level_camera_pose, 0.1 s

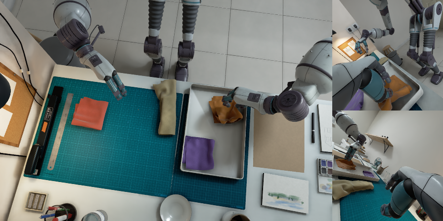R -182 895 358, 30 87 -40, 52 -50 -69, 50, tips 21 23 153, 30 93 155, 6 93 155. L 292 966 325, -15 99 6, 91 16 -38, 18, tips 21 -39 153, 30 -77 154, 6 -77 155. Base. Camera 1038, 1 96 29, 100 -1 0
R454724339530587460552450431050t500500500i500500500m500500500 L573742331485599506591516462018t500500500i500500500m500500500 B500500500

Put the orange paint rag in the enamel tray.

R454724339530587460552450430050 L571739331477597509590525465023t500504500i500496500m500496500
